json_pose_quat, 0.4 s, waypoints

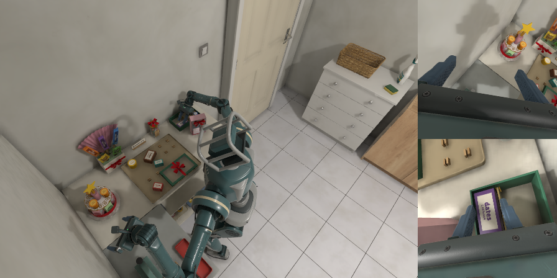R 516 -461 58, 17 63 -76, 89 -42 -15, 46. L 354 481 435, 74 3 -67, 5 -100 0, 110. Base. Camera -77 654 1494, 19 -57 -80, -94 -34 2
{"right": {"position": [0.516, -0.461, 0.058], "rotation": [0.245, -0.805, -0.479, -0.250], "gripper": 0.046}, "left": {"position": [0.354, 0.481, 0.435], "rotation": [0.009, -0.914, -0.023, -0.404], "gripper": 0.110}, "base": [0.000, 0.000, 0.000]}

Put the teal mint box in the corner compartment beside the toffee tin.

{"right": {"position": [0.531, -0.445, 0.108], "rotation": [0.240, -0.805, -0.480, -0.253]}, "left": {"position": [0.354, 0.481, 0.434]}}
